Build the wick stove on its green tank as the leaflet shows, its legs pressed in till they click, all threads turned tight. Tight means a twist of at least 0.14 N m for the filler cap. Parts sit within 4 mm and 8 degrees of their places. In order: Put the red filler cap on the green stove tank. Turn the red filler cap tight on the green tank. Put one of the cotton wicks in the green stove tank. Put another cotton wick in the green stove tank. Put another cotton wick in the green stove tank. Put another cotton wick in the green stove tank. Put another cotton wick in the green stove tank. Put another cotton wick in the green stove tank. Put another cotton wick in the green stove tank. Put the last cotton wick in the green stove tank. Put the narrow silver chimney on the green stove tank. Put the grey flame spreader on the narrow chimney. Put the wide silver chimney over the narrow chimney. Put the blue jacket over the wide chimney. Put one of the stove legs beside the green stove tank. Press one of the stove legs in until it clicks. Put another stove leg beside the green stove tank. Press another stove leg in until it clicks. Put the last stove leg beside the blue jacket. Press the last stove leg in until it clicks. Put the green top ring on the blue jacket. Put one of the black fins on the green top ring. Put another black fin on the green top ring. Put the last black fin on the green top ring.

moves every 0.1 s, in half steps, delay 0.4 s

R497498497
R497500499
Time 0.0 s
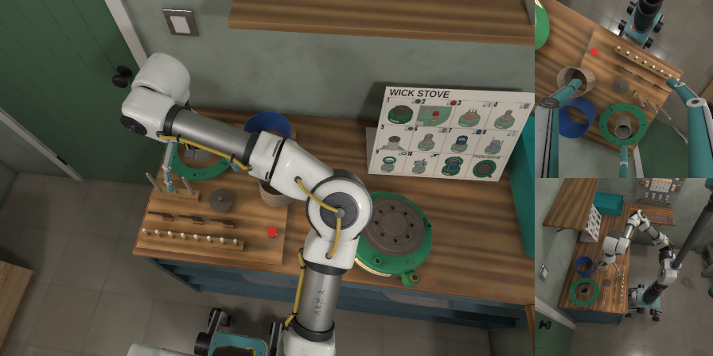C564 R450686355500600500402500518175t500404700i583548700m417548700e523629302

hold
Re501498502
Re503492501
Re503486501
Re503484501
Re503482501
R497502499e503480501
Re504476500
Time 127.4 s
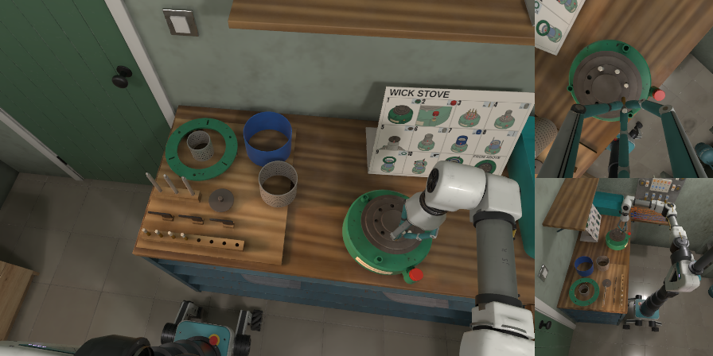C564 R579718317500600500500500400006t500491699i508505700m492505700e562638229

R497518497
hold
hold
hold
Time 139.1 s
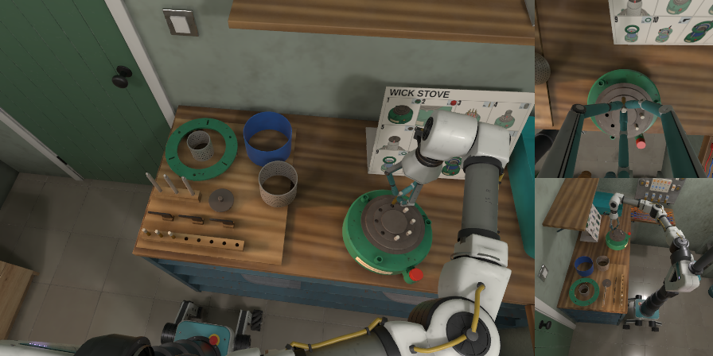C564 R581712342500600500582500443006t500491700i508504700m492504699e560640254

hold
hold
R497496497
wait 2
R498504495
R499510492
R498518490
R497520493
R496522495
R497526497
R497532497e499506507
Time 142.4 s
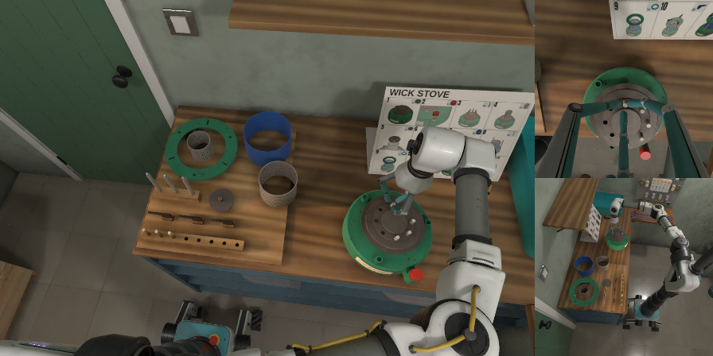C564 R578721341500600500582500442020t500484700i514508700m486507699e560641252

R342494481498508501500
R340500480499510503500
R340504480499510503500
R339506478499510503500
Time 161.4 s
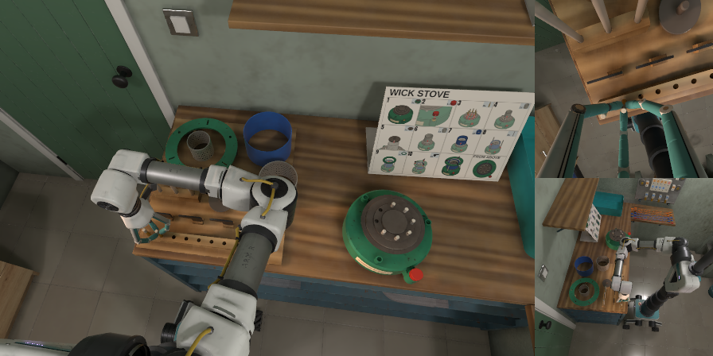C564 R408744328500600500558500418006t500491699i508505699m492505699e496671319

R538442502500508500500
R574448504500510500500
R604452506500512500500
R629456508500514500500
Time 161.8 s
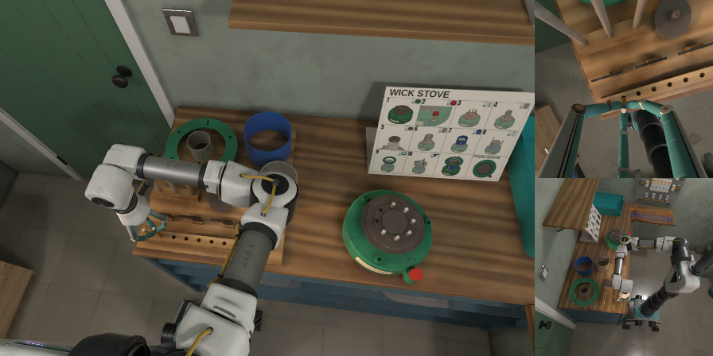C564 R408735328500600500558500418006t500491699i508505699m492505699e496666321

R644462508500516500500
R651466509499516498500
R654470510499516498500
R654474512499516498500
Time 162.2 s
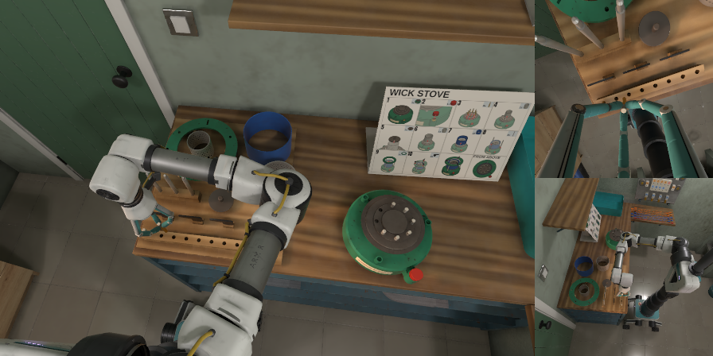C564 R419727329500600500553500415006t500491699i508505699m492505699e509662316

R656476511499516498500
R655478509499518498500
R655478509501518497500e600464387
R655480509499518498500e591464385
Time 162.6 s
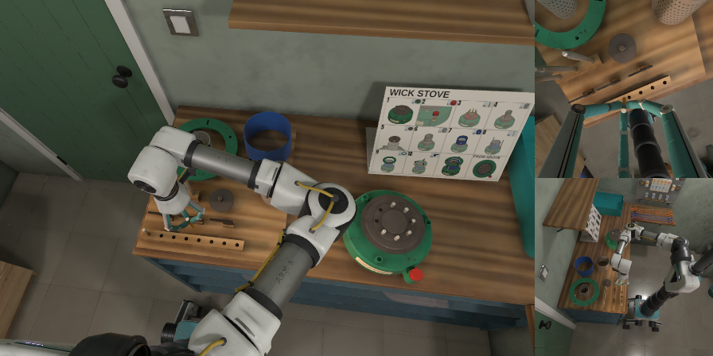C564 R442722330499600500546500411006t500491699i508505699m492505699e529658304

R656480511501516497500
R656480511499516498500
R656482511502516499500
R656482511500516500500
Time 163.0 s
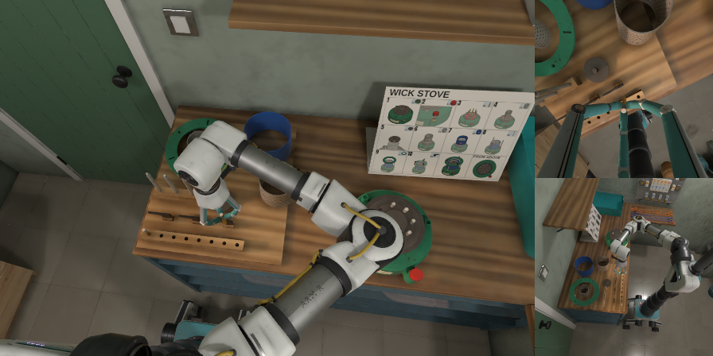C564 R466719332500600500538500407006t500491699i508505699m492505699e545653287

R656482511502516499500
R656480511501518497500
R656480511501518497500
R656480511499518498500
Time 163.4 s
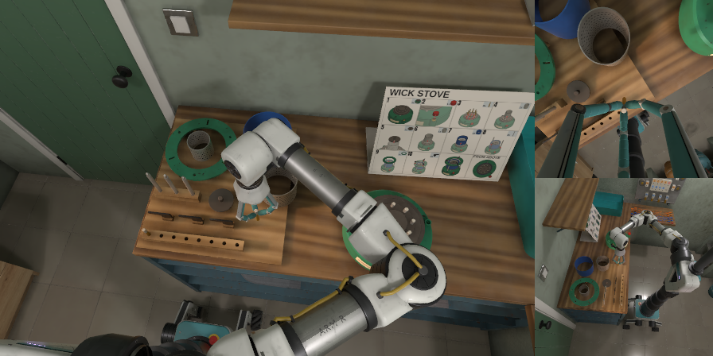C564 R490717333500600500530500405006t500491699i508505699m492505699e554648270

R656478511500516500500
R656478511500516500500
R656476511502516499500
R656478511501516497500
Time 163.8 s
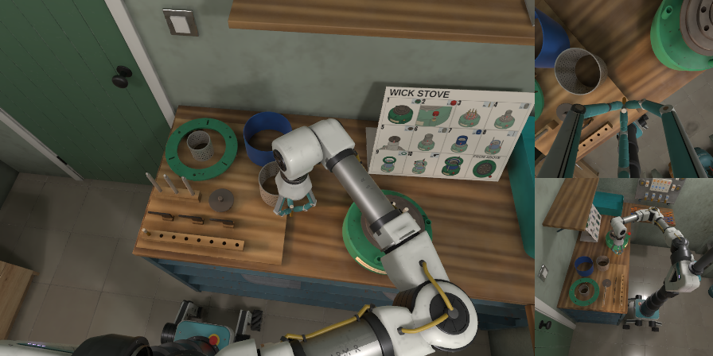C564 R514714335500600500521500402006t500491699i508505699m492505699e559645257

R654482512501516497500
R652486511501516497500e503488488
R643490510501516497500
R621492507501514497500
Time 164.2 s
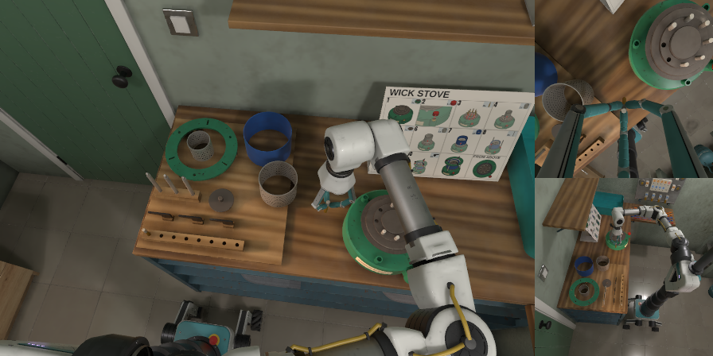C564 R538711337499600500513500401006t500491699i508505699m492505699e560643250

R595496506
R560504502501506497500
R531512501
R511514500
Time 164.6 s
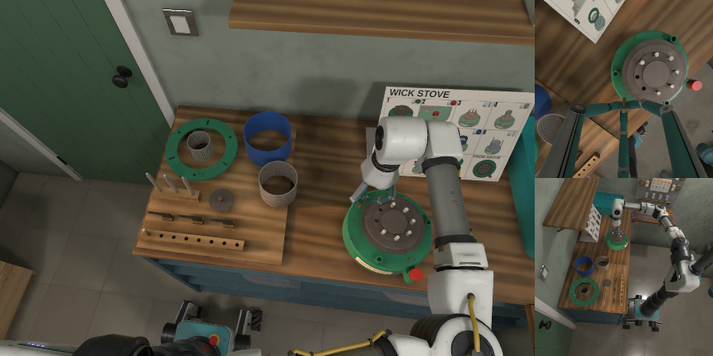C564 R562710339500600500504500400006t500491699i508505699m492505699e561642249

R501512497500502500500
hold
hold
hold
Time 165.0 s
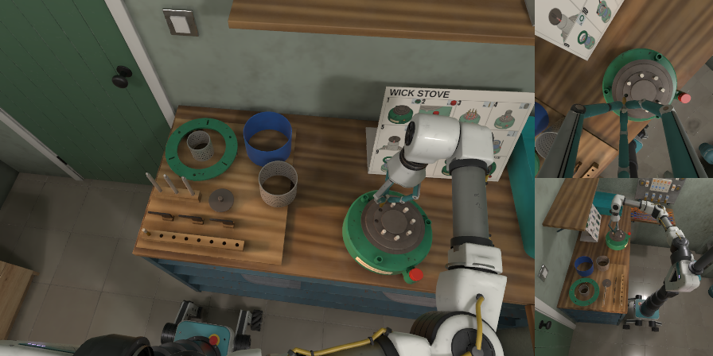C564 R572711339500600500501500400006t500491699i508505699m492505699e561642250

hold
hold
R498504495
R497512493
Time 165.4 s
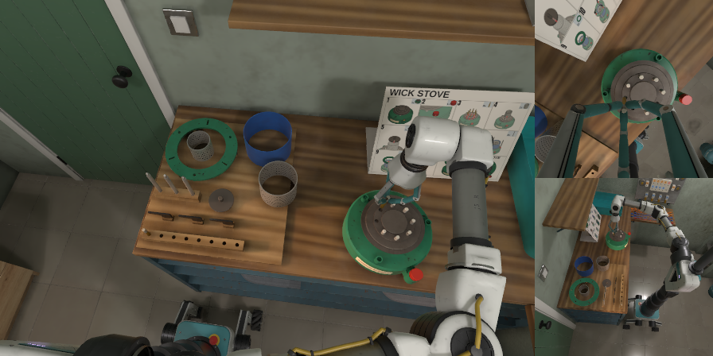C564 R572712339500600500500500400006t500491699i508505699m492505699e561642250

R497520493
R498522495
R497524497
R497526497
R497532497
R497540497
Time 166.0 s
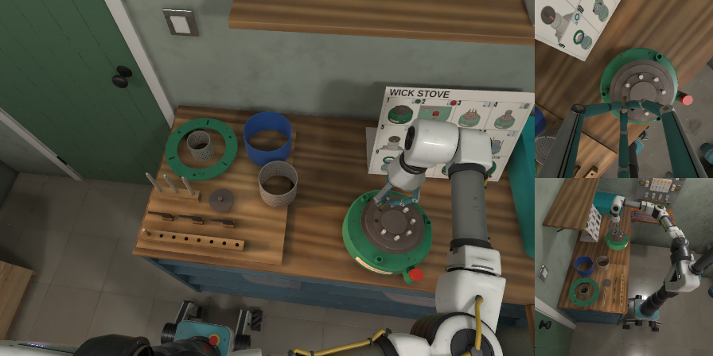C564 R572714338500600500500500400006t500491699i508505699m492505699e561643249

R498544496
R498544496
R498532496
R497518497
